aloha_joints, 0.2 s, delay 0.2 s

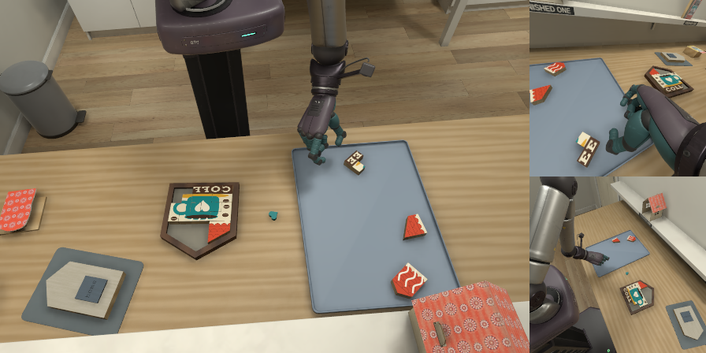R joints -34 61 23 122 71 -64 31, 384 231 74, 36 27 -89, 63 -77 2, 31, tips 16 15 108, 16 79 108, 6 43 74, -10 40 66, -21 39 59. Torso joints 813. Base. Camera 856 9 750, -55 7 -83, 19 98 -4
[-0.599, 1.058, 0.396, 2.124, 1.242, -1.117, 0.539, 0.33, 0.016, 0.015, 0.108, 0.016, 0.079, 0.108, 0.006, 0.043, 0.074, -0.010, 0.040, 0.066, -0.021, 0.039, 0.059, 0.813, 0.000, 0.000, 0.000]

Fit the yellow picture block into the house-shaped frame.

[-0.717, 1.199, 0.460, 1.836, 1.490, -1.170, 0.430, 0.33, 0.016, 0.015, 0.108, 0.016, 0.079, 0.108, 0.006, 0.043, 0.073, -0.010, 0.040, 0.066, -0.021, 0.039, 0.059, 0.813, 0.000, 0.000, 0.000]
